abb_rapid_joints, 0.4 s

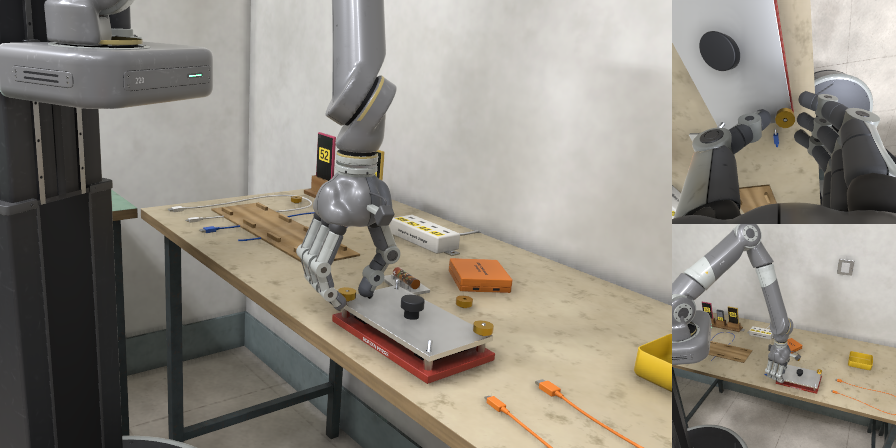R joints -37 54 -29 123 66 28 71, 468 73 64, 0 0 -100, -65 -76 0, 35, tips 0 -30 175, 30 27 178, 0 28 178, -30 27 178. Torso joints 887. Base. Camera 874 -800 458, -42 86 -30, 89 46 5
MoveAbsJ [-37.5,53.5,-29.1,122.9,65.9,27.9,70.9], vmax, fine, tool0;
g_MoveTo 35.2;
Set_thumb [0.0,-30.1,175.5];
Set_index [30.3,27.4,177.6];
Set_middle [0.0,28.4,177.7];
Set_ring [-30.3,27.3,177.6];
Set_torso [886.7];
Set_base [0.0,0.0,0.0];

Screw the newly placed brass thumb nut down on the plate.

MoveAbsJ [-27.4,49.8,-18.4,123.3,55.3,19.0,34.1], vmax, fine, tool0;
g_MoveTo 35.5;
Set_thumb [0.0,-30.4,176.1];
Set_index [30.3,28.0,177.7];
Set_middle [0.0,28.5,177.6];
Set_ring [-30.3,27.9,177.8];
Set_base [-0.2,0.0,0.0];
